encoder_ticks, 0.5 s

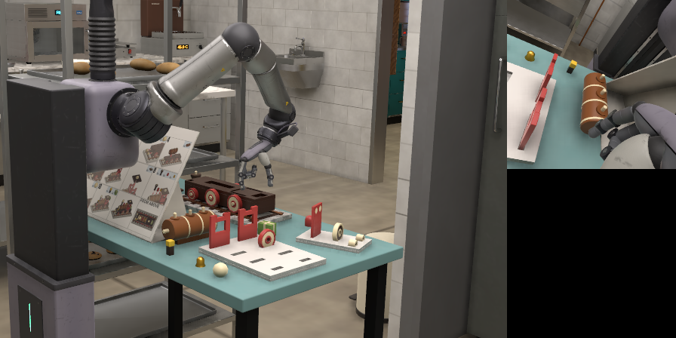R joints 143 30 10 107 -28 -77 -133, 350 -241 133, -4 -27 -96, -90 44 -8, 41, tips 13 3 105, 13 75 105, 5 37 62, -8 34 55. Torso joints 829. Base. Camera -942 -1682 615, 65 73 -22, 75 -66 2
3678,2394,2157,3270,1727,1169,537,41,13,3,105,13,75,105,5,37,62,-8,34,55,829,0,0,2048

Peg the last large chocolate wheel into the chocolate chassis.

3768,2499,1956,3394,1429,1192,290,40,13,2,105,13,75,105,5,37,62,-8,34,55,829,0,0,2048
